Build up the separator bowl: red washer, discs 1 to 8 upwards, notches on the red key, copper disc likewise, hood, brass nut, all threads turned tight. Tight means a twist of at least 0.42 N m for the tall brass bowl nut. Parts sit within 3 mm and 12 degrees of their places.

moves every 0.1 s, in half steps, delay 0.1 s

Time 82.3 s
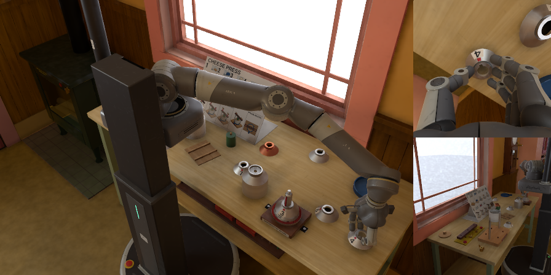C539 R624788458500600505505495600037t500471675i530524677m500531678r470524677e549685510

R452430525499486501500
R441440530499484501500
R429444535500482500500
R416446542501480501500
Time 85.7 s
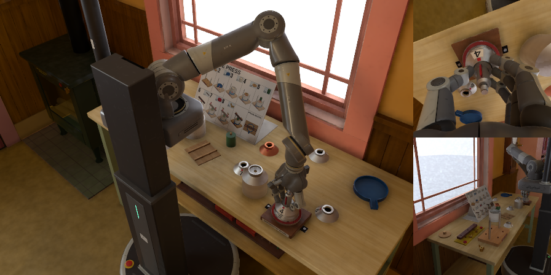C539 R563777488499600504456496589037t500471675i530523677m500531678r470524677e545643556

R500480500t500498500i500502500m500502500r500502500
R500462500t500497500i500503500m500503500r500503500
R500440500t500496500i500506500m500504500r500506500
R499424499t500489500i500514501m500510500r500513501
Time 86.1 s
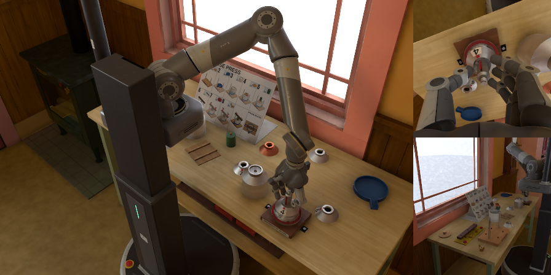C539 R563771488499600504456496589041t500468675i530525677m500533678r470526677e544639557

R500424500i500513501m500507500r500513501
R499436501i500510501r500510501
R500454500e480474516
R501472499i500503500e487486512
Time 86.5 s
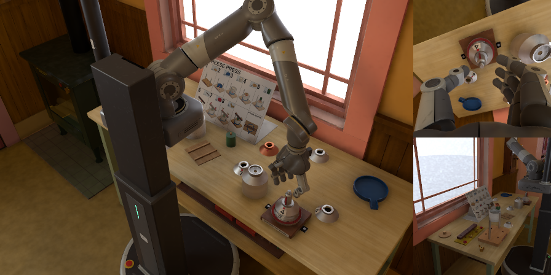C539 R563755488499600504456496589058t500459675i530538678m500540678r470539678e538628560

R500488500e491490505
Ri500501500e496492501
hold
hold
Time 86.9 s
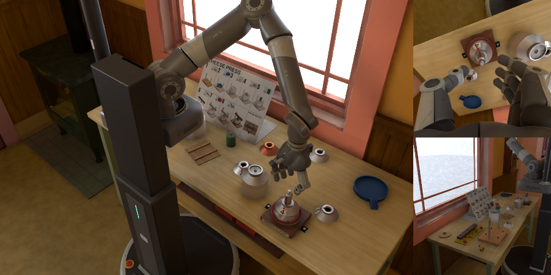C539 R563752488499600504456496589059t500458675i530540678m500540678r470540678e536627561

hold
hold
B496500500
B483500500
B468500500
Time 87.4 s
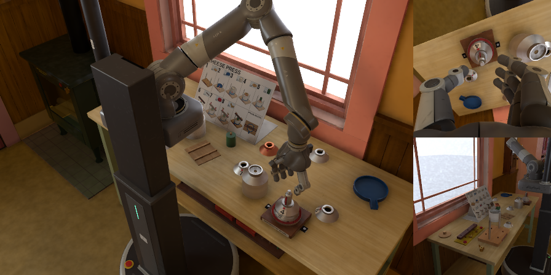C539 R562752488498600504456496590059t500458675i530540678m500540678r470540678e536627560

B458500500
B457500500
B466500500
B482500500
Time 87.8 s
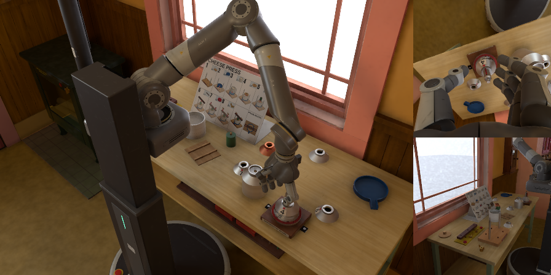C539 R550752474499600504456496590059t500458675i530540678m500540678r470540678e525627549

hold
hold
hold
hold
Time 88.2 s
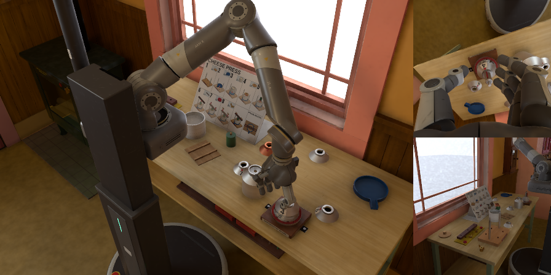C539 R548752473498600504456496589059t500458675i530540678m500540678r470540678e522627545

hold
hold
R500478506t500499500i500501500r500501500
R498454515
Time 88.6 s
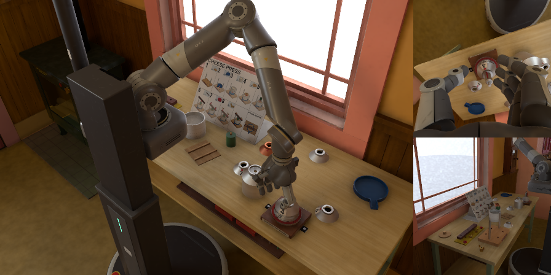C539 R548752473498600504456496590059t500458675i530540678m500540678r470540678e522627545

R495440548
R493442583500498500500
R491460611
R489482627500496500500
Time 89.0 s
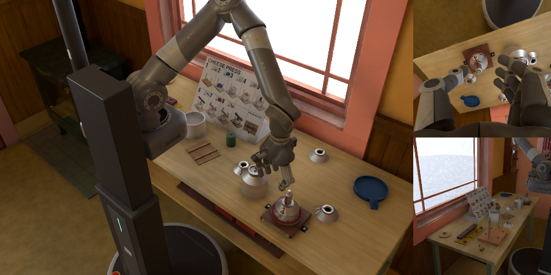C539 R547739486499600504455496589059t500458675i530541678m500540678r470540678e512618554

R489502633501494501500
R488514631500494503500
R489522630
R489526630501496501500
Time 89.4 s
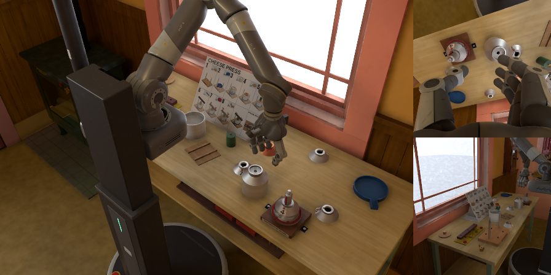C539 R545739511499600503452496588060t500458675i530541678m500540678r470540678e496613570

R485530628503494500500e438504554
R480532625501494499500e437506553
R470534626500494500500
R460534622
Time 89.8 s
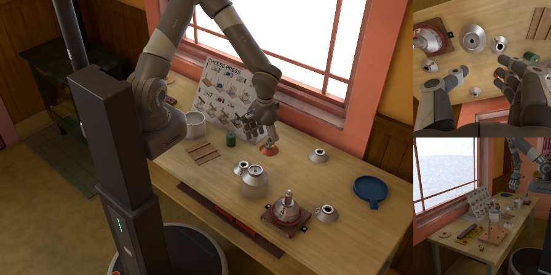C539 R541745543498600503449496586060t500458675i530541678m500540678r470540678e482614584

R447536614503496500500
R438536609503494500500
R424536600503494500500
R413536591500494500500
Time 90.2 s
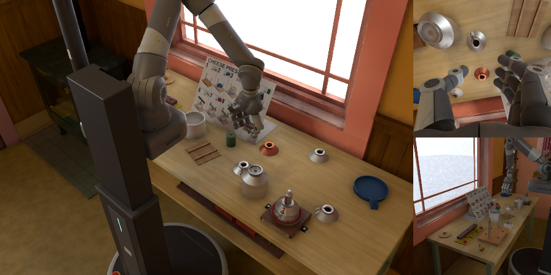C539 R529753568498600503446496584060t500458675i530541678m500540678r470540678e468615592

R402534580500494500500e417494514
R394534568e418492508
R386534556503496500500e421490500
R382534549503494500500
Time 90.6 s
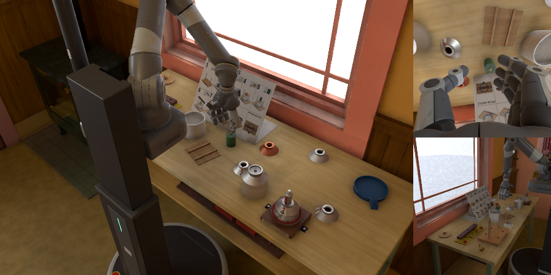C539 R507760585498600503443497582060t500458675i530541678m500540678r470540678e450615596

R378532539501494501500
R376532531501494501500
R374532526501494501500e424492483
R376532525e421498483
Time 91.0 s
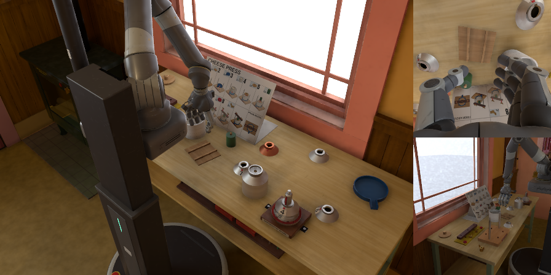C539 R479767593498600504439496579060t500458675i530541678m500540678r470540678e434613595

R376536525500496500500e426502484
R376540525501494501500e430506486
R383544524e432514489
R392546521501496501500e438522492
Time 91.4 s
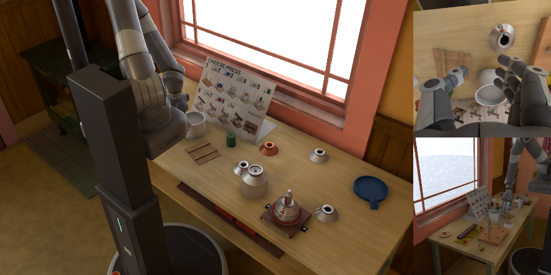C539 R455774598498600504437496578060t500458675i530541678m500540678r470540678e417615593

R413548518e448528499
R436550513e459532505
R463544507e470532509
R484534504e481526509
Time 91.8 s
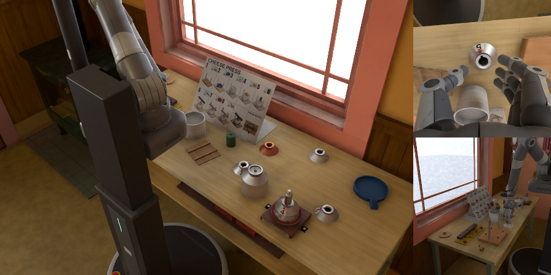C539 R435785603498600504436496576060t500458675i530541678m500540678r470540678e404623594

R497520503e494512505
Re503498500
hold
hold
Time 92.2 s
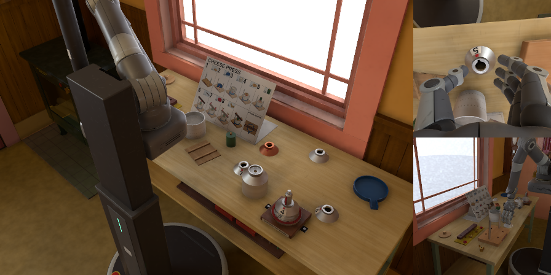C539 R434789603498600504436495576060t500458675i530541678m500540678r470540678e401628595

hold
hold
R501502499
R503502497
hold
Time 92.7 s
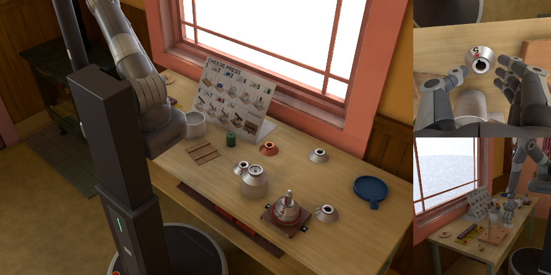C539 R434788603498600504436495576060t500458675i530541678m500540678r470540678e401628595

hold
hold
R500516497t500508500i500492500m500491499r500492500
R500528494t500511500i500488500m500488499r500488500e486524508
R499530496t500511500i500488500m500488500e486524508
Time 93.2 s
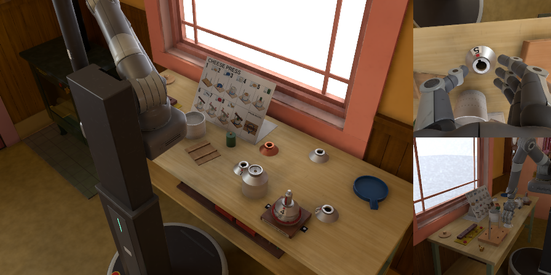C539 R434789603498600504436495576057t500458675i530540678m500539678r470539678e401629596

R499524499t500511500i500489500m500490500r500489500e491516505
R500514500500500500500t500501500i500500499m500501500r500501500e497506500
Rt500502500i500501500m500500499r500501500e500496497
Rt500501499m500498499
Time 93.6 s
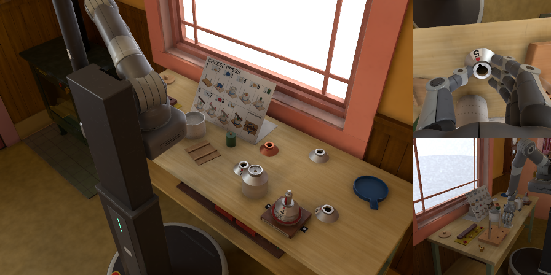C539 R434794602498600504436496576038t500468676i530527678m500530678r470527678e398634598

Rt500504499i500498500m500494499r500498500
hold
Rt500503500
hold
R500502500
R500496500
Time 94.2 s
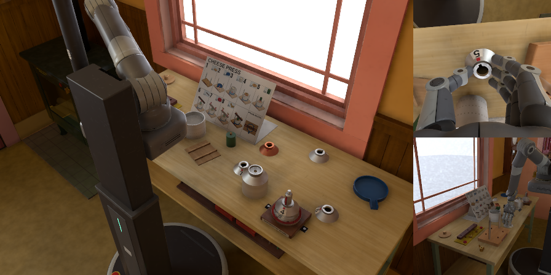C539 R434794602498600504436496576039t500469675i530528678m500531678r470527678e398634598

R501478499
R506456497t500504499i500499500r500499500
R527428497t500505499i500498500r500498500e549412465
R553410495500502500500t500506498m500494499e572396458
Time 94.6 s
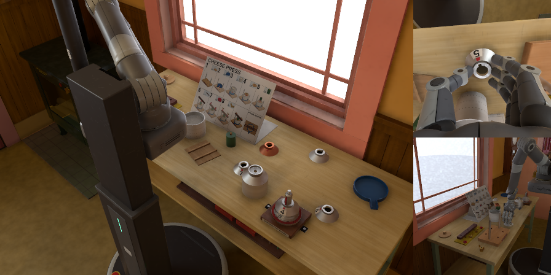C539 R434789602498600504436496576038t500469676i530527678m500530678r470527678e401628596

R582416495t500507499i500498500r500498500e585408462
R606432491499504501500t500508498i500498499m500492498r500498499e585432471
R621448489497506500500i500498499m500491498r500497499e577456483
R626460489499506499500t500508498i500497499m500490498e568474494
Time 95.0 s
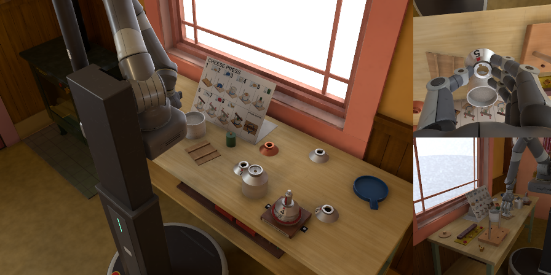C539 R448772601498600505436495577037t500470675i530525677m500530678r470525678e417611589

R629470489500506500500i500498500e562490505
R629476489500506500500e560500512
R632482490499506499500m500489497r500499500e560506515
R632484487499506499500e564512517
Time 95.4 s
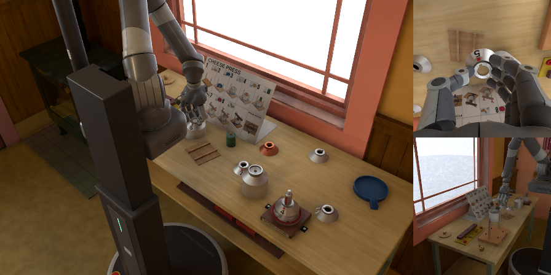C539 R479762599497600504440495580036t500471675i530523677m500531679r470523677e433608590

R628484479499506499500
R627484470500506497500
R623484459501506499500
R618482448500506500500
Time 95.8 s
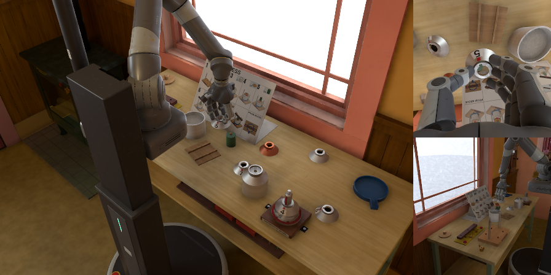C539 R507758594498600504444496583036t500471675i530523677m500531679r470522677e449612594

R613482434499506499500
R602482422500506497500
R591482410
R582480400501504499500
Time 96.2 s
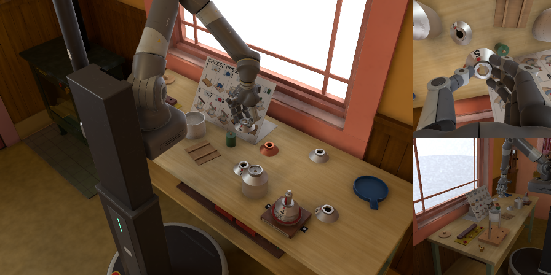C539 R532754580498600504448496585036t500471675i530522677m500531679r470522677e467615592

R569482389499506499500
R557484382499506499500e561502468
R543484379500506500500
R537484375500506500500
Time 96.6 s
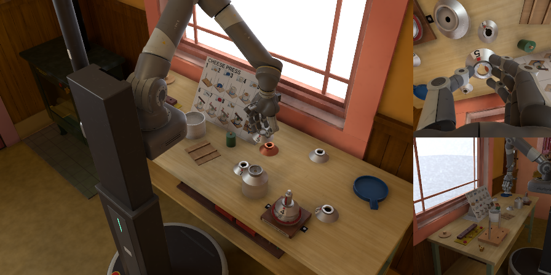C539 R548749556498600504451495587036t500471675i530522677m500531679r470522677e483615585

R532486372499506499500
R528488371499506499500
R525490371499506499500
R526494372500506500500
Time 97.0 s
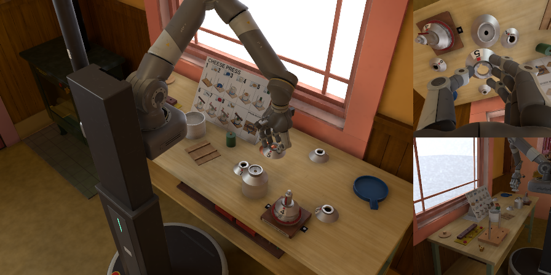C539 R555746528499600504455495589036t500471675i530522677m500531679r470522677e497616574

R526498375
R524504382499504499500
R519514400
R516522420
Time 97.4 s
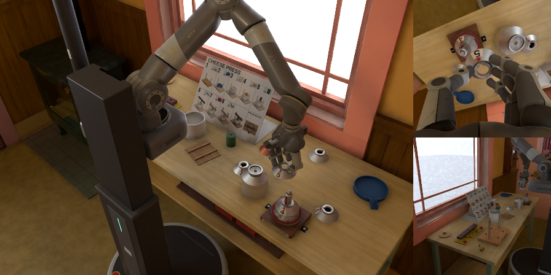C539 R560745500499600505458495591036t500471675i530522677m500531678r470522677e511619559

R510528452
R505528479
R502518496
R500506500
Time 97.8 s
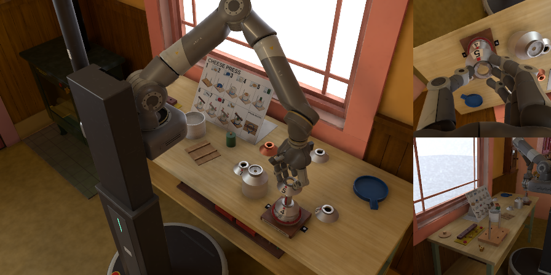C539 R563750488499600505458495591036t500471675i530522677m500531678r470522677e518625552

hold
hold
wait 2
R499502501
hold
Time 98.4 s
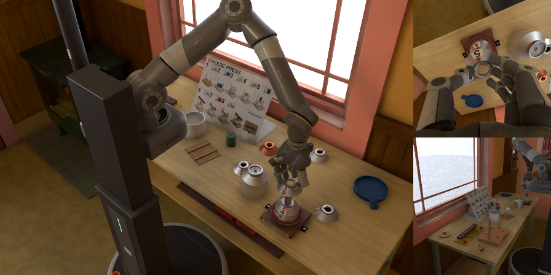C539 R563751488499600504458496591036t500471675i530522677m500531678r470522677e518625552

hold
hold
R500526500
R501552501
R501564501
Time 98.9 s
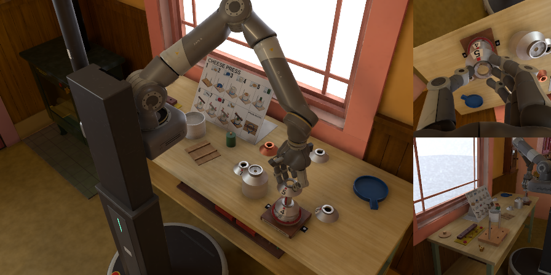C539 R563753488499600504458496591036t500471675i530522677m500531678r470522677e519626552

R500564500i500499500m500488497r500499500
R499562499500500500500
R499560499
R500554503
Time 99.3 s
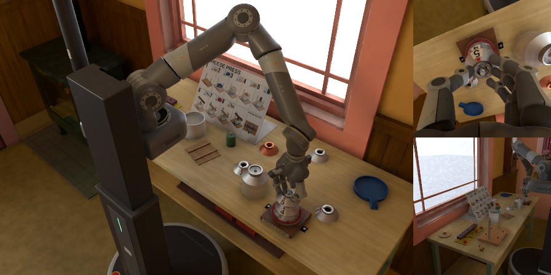C539 R563765489499600504458496591036t500471675i530522677m500530678r470522677e525635550

R500540503
R499520501
hold
hold
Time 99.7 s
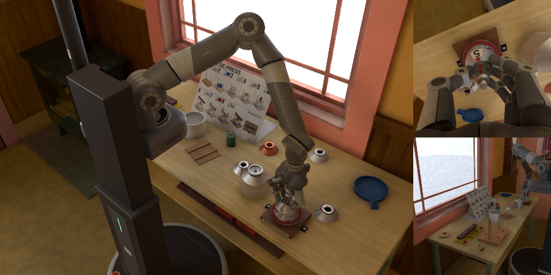C539 R563775488499600504458496591036t500471675i530522677m500530678r470521677e528640549

Rt500506499m500491498
R501496501t500502500m500497500
R500476500t500499500i500501500m500501500r500501500
R500450500t500498500i500503500m500502500r500503500
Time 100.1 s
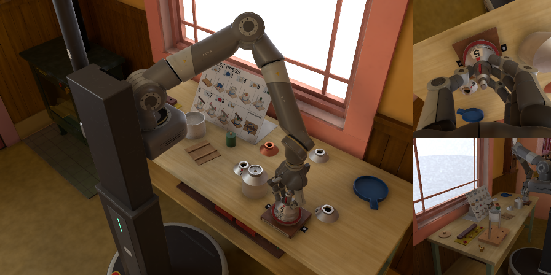C539 R563775489499600504458496591036t500470676i530522677m500530678r470521677e527640549

R506418500500504500500t500496500i500507501m500506500r500507501
R520406504500512500500t500487500i500516501m500513500r500517501e465448516
R558452506501528501500i500516501m500510500r500516501
R597514511500542503500m500506500
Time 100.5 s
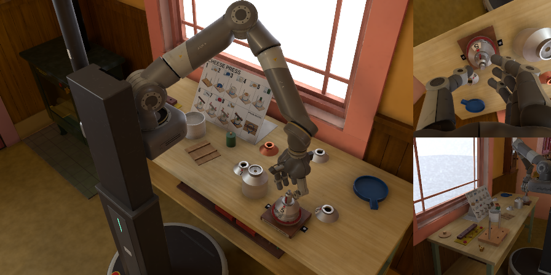C539 R565758489500600504462496592046t500466676i530528677m500535679r470528677e522630551

R616558510499548501500i500506500r500506500
R611576511500548500500
R600578511501548499500
R587580509500544497500i500501500
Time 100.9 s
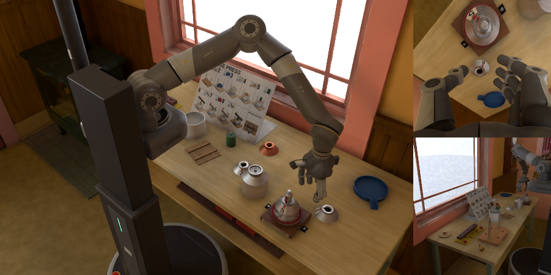C539 R587767491499600504495496600060t500457676i530540678m500541679r470540678e530645548

R563580507500534497500
R538576506500524497500
R518560502500514497500
R507542499500506497500
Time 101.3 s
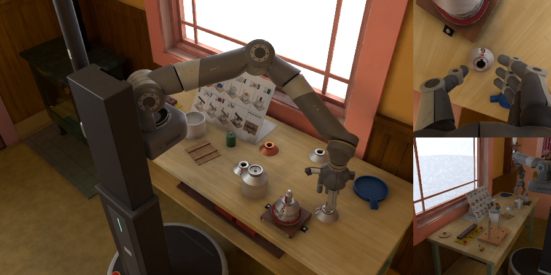C539 R601781493500600504520496598060t500457676i530541678m500541679r470541678e536662542

R503522500
R500508500
hold
hold
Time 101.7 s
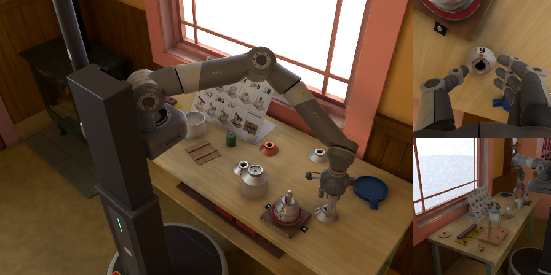C539 R602788493501600504524496597060t500457676i530541678m500541679r470541678e536666541

R500516497t500504500i500496500m500495499r500496500
R499528496t500512500i500488500m500487499r500488500
R499530496t500512500
R500522497t500512500i500488500m500488500r500488500
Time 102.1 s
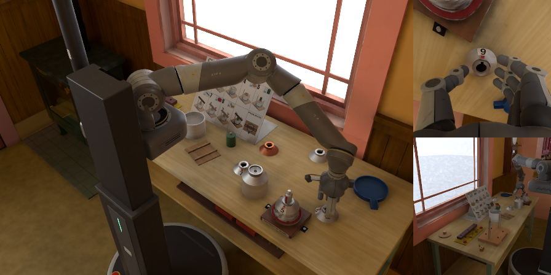C539 R602790492501600504524496597057t500458676i530539678m500539678r470539678e537668540

R500514500t500502499i500499500m500499500r500499500
Rt500503499i500500499m500499500r500500499
Ri500501500m500498499r500501500
Rt500505499i500498500m500496499r500498500
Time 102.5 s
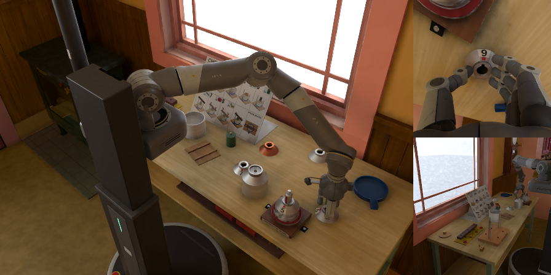C539 R602794492501600504524496597039t500468675i530529678m500530678r470529678e537670540

Rm500495499
hold
Rt500503500
R499502501
R499498501
R500482500
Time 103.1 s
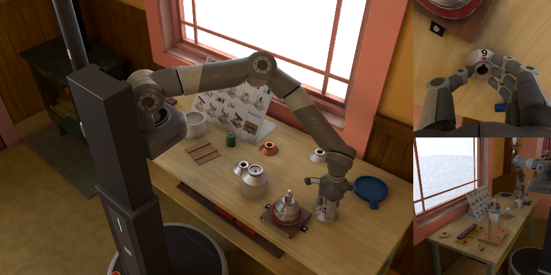C539 R602794492501600504524496597038t500469676i530527678m500531678r470527678e537670540

R500460500500496500500
R497434500500484500500t500505499i500498500r500499500
R492414500500470500500t500506499m500497500r500497500
R479404498500456500500t500502501m500499501
